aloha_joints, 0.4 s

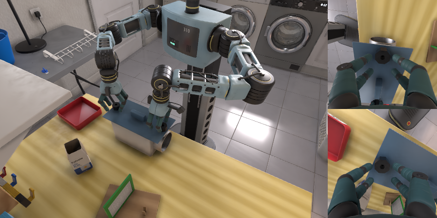R joints 84 10 -78 70 -101 94 108, 540 1 158, 6 5 -100, -65 76 0, 42, tips 19 -29 131, 19 29 131, -19 28 131, -19 -28 131. L joints 85 54 -81 106 90 -91 -108, 474 206 159, 3 -8 -100, 94 35 0, 42, tips 18 29 131, 19 -29 131, -19 -28 131, -19 28 131. Torso joints 767. Base. Camera 840 606 756, -51 -51 -69, -71 71 -1
[1.486, 0.944, -1.407, 1.847, 1.572, -1.594, -1.886, 0.38, 0.018, 0.029, 0.131, 0.019, -0.029, 0.131, -0.019, -0.028, 0.131, -0.019, 0.028, 0.131, 1.474, 0.168, -1.358, 1.222, -1.760, 1.647, 1.888, 0.37, 0.019, -0.029, 0.131, 0.019, 0.029, 0.131, -0.019, 0.028, 0.131, -0.019, -0.028, 0.131, 0.767, 0.000, 0.000, 0.000]

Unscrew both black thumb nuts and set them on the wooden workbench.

[1.487, 0.943, -1.429, 1.845, 1.619, -1.620, -2.697, 0.38, 0.018, 0.029, 0.131, 0.019, -0.029, 0.131, -0.019, -0.028, 0.131, -0.019, 0.028, 0.131, 1.456, 0.167, -1.353, 1.220, -1.826, 1.680, 2.686, 0.37, 0.019, -0.029, 0.131, 0.019, 0.029, 0.131, -0.019, 0.028, 0.131, -0.019, -0.028, 0.131, 0.766, 0.000, 0.000, 0.000]
